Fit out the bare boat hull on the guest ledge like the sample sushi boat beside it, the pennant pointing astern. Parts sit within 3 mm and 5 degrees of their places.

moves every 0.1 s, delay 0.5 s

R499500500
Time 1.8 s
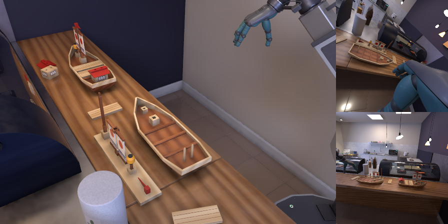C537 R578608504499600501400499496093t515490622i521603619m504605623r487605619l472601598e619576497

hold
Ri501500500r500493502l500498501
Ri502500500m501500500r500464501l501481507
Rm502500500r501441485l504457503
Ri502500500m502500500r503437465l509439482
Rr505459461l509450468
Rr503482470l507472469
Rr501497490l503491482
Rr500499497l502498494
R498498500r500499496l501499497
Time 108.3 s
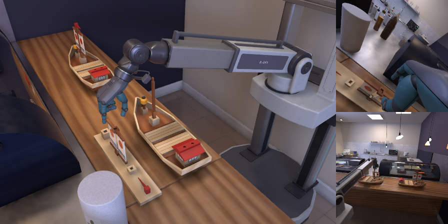C537 R453649446501600500416501446031t515514622i515582623m507537586r492532579l482532570e496605474

R500508501500500501500t500503500i500497500
R500517502499500501500t500506500i500494500
R500519502t500509500i500491500
R499516501t500509500i500490500
R500510500i500489499
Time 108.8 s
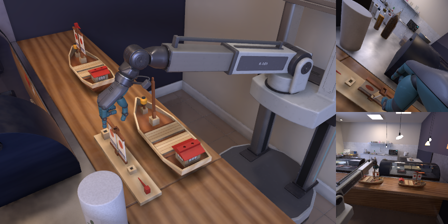C537 R453652445500600500416500446031t515514622i515582623m507537586r492532579l482532570e496609474

Rt500504500i500489499
Rt500504500i500495499
Rt500507500i500499500
Ri500501500
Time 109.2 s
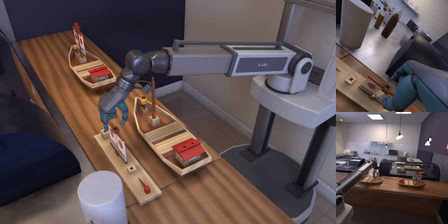C537 R453658446499600499416499446023t515519622i515577623m507537586r492532579l482532570e497614475

hold
Rt500504500
hold
hold
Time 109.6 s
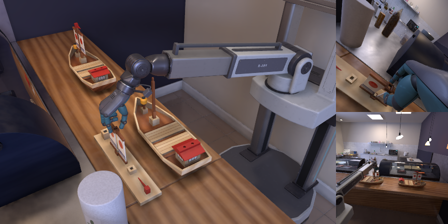C537 R453660446499600499416499446010t515525622i515564622m507537586r492532579l482532570e497616475

Rt500502499i500501500r500500499
Rt501506498i501496500m500499498r500499497l501500498
Rt501511496i502491498m500498496r500499496l501499496
Ri502490498r500499496l502499496
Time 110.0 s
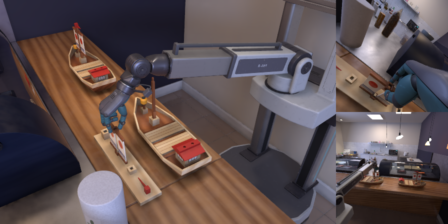C537 R453660446499600499416499446005t515531622i515566622m507537586r492532579l482532570e497616475

Rt500510497i501489498m500498496r500499496l502499496
Rm500498496r500499496l502500496
Rt501510497m500498496r500499496l501499496
Rm500499496r500499496l501499496
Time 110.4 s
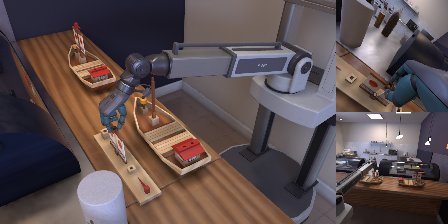C537 R453660446499600499416499446003t516534622i516566623m507536586r492531577l482532569e497616475

Rm500499496r500499496l500499496
Rm500499496r500499496
Rm500499496r500499496
Rm500499496r500499496l500501498
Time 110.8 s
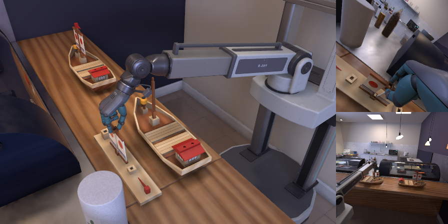C537 R453660446499600499416499446000t515534621i516565623m507534581r492530573l484531564e497616475

R499499500
R499491500m500500497r500500496
R500482500
R500472500500499500500
R500464500m500500498r500501498l501500500
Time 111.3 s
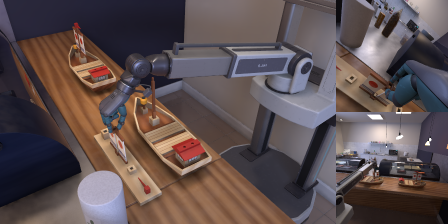C537 R453660446499600499416499446000t515534622i515565623m507532575r492529568l483530559e497616475

R501455502
R502450504
R505447506
R508448509
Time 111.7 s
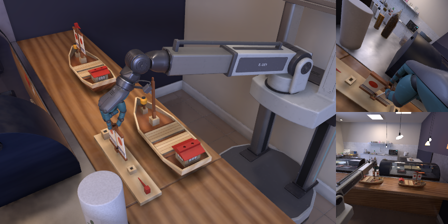C537 R453655446499600499416499446000t515534622i515565623m507532572r492528565l483531557e497613475

R511450512
R513451515
R516454519500501499500
R519457522
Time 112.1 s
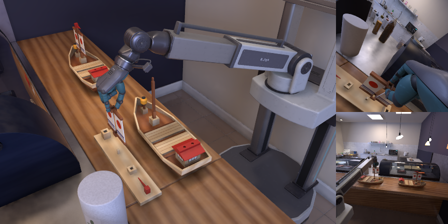C537 R454635447499600499417499445000t515534622i515565623m507532570r493529564l484531557e497597475

R523461526
R526466529501501500500
R529472533
R531478535
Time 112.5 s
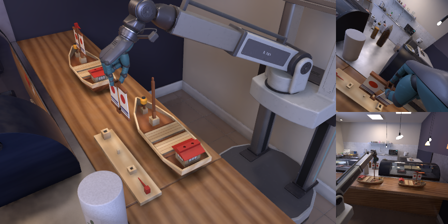C537 R460614452499600499416499445000t515534622i515565623m507532570r493529564l484531557e501578479

R531488536501501499500
R529499532
R521508523
R511513513
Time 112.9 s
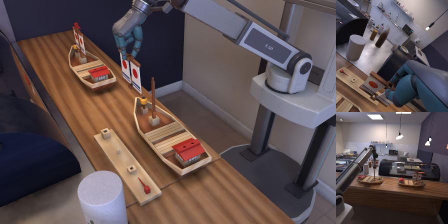C537 R471598464499600499415499447000t515534622i515565623m507532570r493529564l484531557e510564488

R503511505
hold
hold
hold
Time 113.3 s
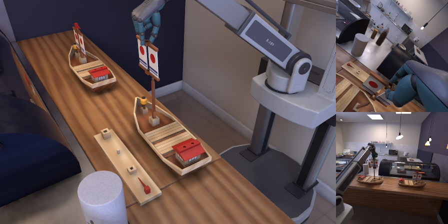C537 R484594478499600500415499448000t515534622i515565623m507532570r493529564l484531557e523560501

hold
R500501501499501500500
R501502501
R502502501499501501500
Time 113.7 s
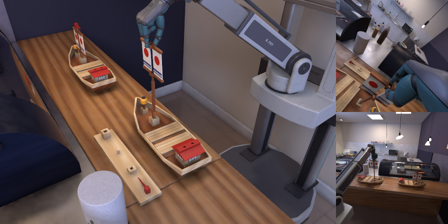C537 R486597480499600500415500447000t515534622i515565623m507532570r493529564l484531557e526563504

R501501501499500502500
R501501501498500502500
R501502501
R500503501499501500500
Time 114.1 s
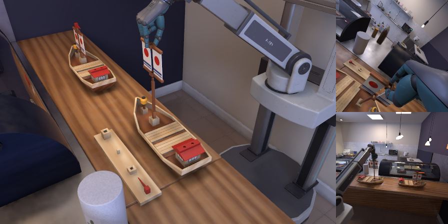C537 R486598480499600499415499448000t515534622i515565623m507532570r493529564l484531557e526563504

R499504500t502509497r499500498
R498504500
R497504500500500501500
R497504500
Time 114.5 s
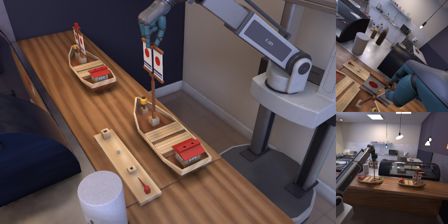C537 R487598480497600497414496448000t515534622i515565623m507532570r493529564l484531557e528565505

R498504500
R498504499
R499504499
R500504500
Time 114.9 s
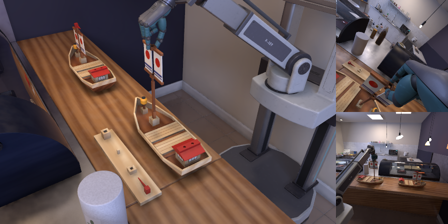C537 R487600481497600497414496449000t516534622i515565623m507532570r492529564l483531556e529566505

R500505500
R499506500
R499506500
R499506500
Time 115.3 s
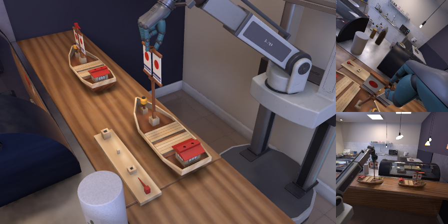C537 R486601481496600497414495449000t516534622i515565623m507532570r492529564l483531556e529568506

R499506500
R499505499
R499505499
hold
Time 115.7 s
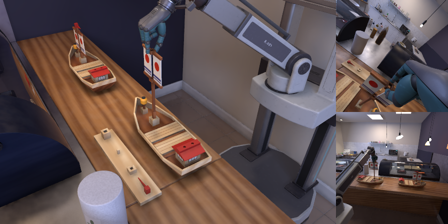C537 R486604481496600497414495449000t516534622i516565623m507532570r492529564l483531556e529570506

hold
hold
R499509500
R499519500500499499500
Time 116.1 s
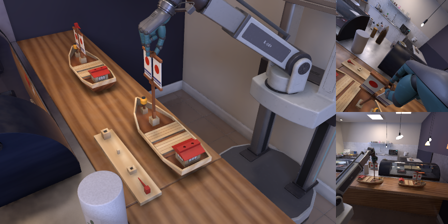C537 R486606481496600497414495449000t516534622i515565623m507532570r492529564l483531556e529572506

R499526500
R499527500500499500500
R499528500500499500500
R499527500500498500500
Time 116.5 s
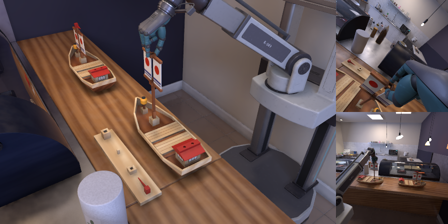C537 R486607480496600497414495449000t516534622i515565623m507532570r492529564l483531556e529573506

R499524499
R499520499
R499515500
R499512500
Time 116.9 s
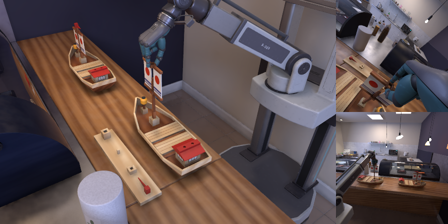C537 R486618481497600497415496448000t516534622i516565623m507532570r492529564l483531556e529581506

R499510500
R499510500
R499511500t500509497i501489497l500500501
R500512499
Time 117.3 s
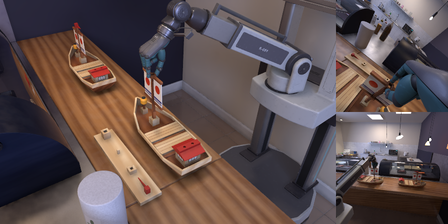C537 R486627480497600497416496446000t516534622i515565623m507532570r492529564l483531556e530590507

R500512499
R499511500
R499509500
R499506500
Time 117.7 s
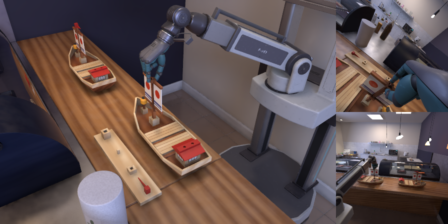C537 R486632481497600497416496447000t516534622i515565623m507532570r492529564l483531556e530594507

R499504500
R499502500
hold
hold
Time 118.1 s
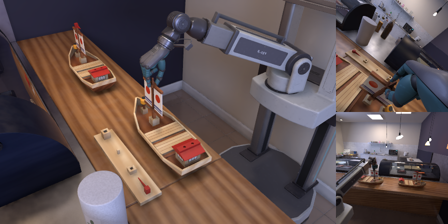C537 R486637480497600497416496447000t515534622i515565622m507532570r492529564l483531557e530598507

Rt500505499i501495499r500500499
Rt500501500i500501500r500499500l500499500
Rt500499500r500500499l500500499
Rr500500499l500501500
Rt500499500i500501500r500501500l500501500
Rt500499500
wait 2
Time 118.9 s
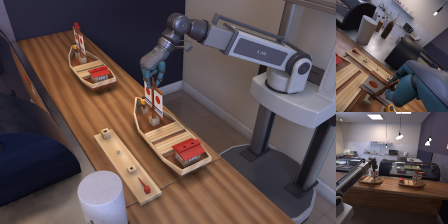C537 R486638480497600497416496447001t515533622i515566622m507532570r492528564l482530556e530600507

R499498500t500498500m500500503r500500503l500500502
R499494500t500495500i500502500m500501507r500499505l501499506e500494499
R499487499t500495500r499501510l500500510e500486499
R500481499m499503511r499501505l500500506e500480499
R500476500m500502507r500501503l500501504e500475500
R499472500m500502506r500501503l500501502e499472500
R499471500m500501503e498471500
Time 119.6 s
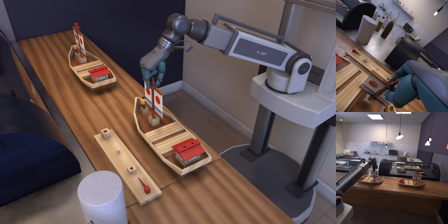C537 R486638480497600497416496447004t515531622i515567622m507532570r492529565l482531556e530599507

R499474500m500501503r500501503l500501502e499474500
R499477500m499501503r500501503l500501505e499477500
R499478500m500501503e499478500
R499478500e499477500
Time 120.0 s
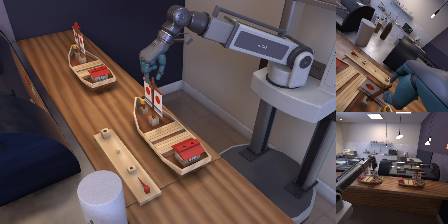C537 R486630480497600497416496447010t515527622i516569622m506534581r491530573l482531564e531592507

R499478500e499477500
R499477499e499477499
R499478499e500477499
R499482500e500480500
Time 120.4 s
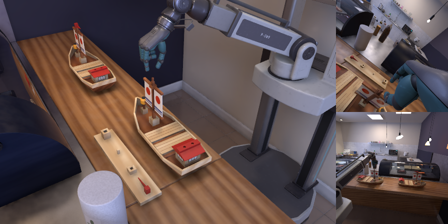C537 R486618480497600497416496447011t515527622i516569622m507535585r492531576l482532567e530580507

R499489500e500488501
R499495500
hold
hold
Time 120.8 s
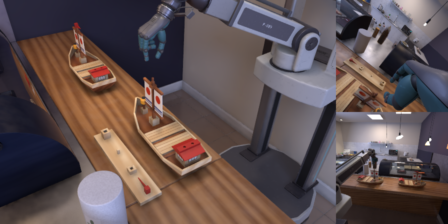C537 R486608480497600497416496447011t515526622i516569622m507536587r492531578l482532570e530570507

hold
hold
B501502500
B502508500
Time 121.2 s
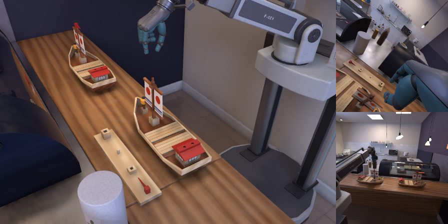C537 R486603480497600497416496446011t515526622i516569622m507536587r492531578l482532570e530565507

B504516500
B507525500
B510534500
B512541500
B514548500
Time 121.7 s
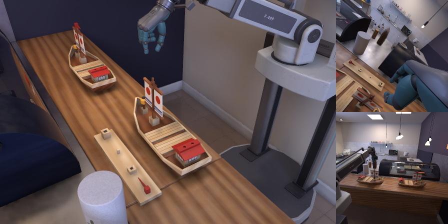C537 R486603480497600497416496447011t515526622i516569622m507536587r492531578l482532570e530565507

B515554500
R500500498 B517559500
B518563500
B519566500
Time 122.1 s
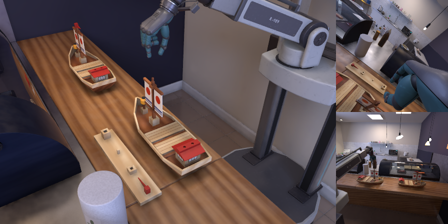C537 R489603471497600497416496447011t515526622i516569622m507536587r492531578l482532570e534565497

B520569501
B520568501
B519568500
B519566500
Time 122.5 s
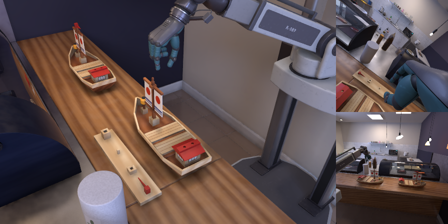C537 R497603449497600497416496447011t515526622i515569622m507536587r492531578l482532570e542565475

B518563500
B517559500
B515554500
B514548500
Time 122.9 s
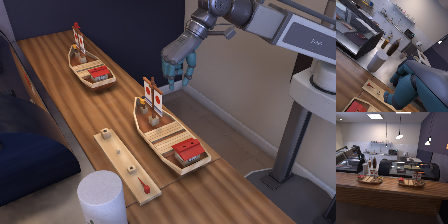C537 R507603420497600497416496446011t515526622i516569622m507536587r492531578l482532570e552565446

B512542500
B510534500
B507525500
B505516500
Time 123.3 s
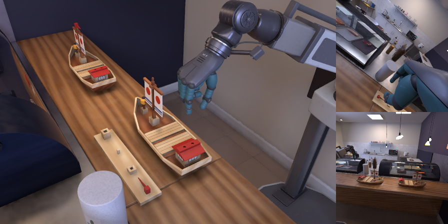C537 R517603393497600497416496446011t515526622i516569622m507536587r492531578l482532570e562565420

B502507500
hold
hold
hold
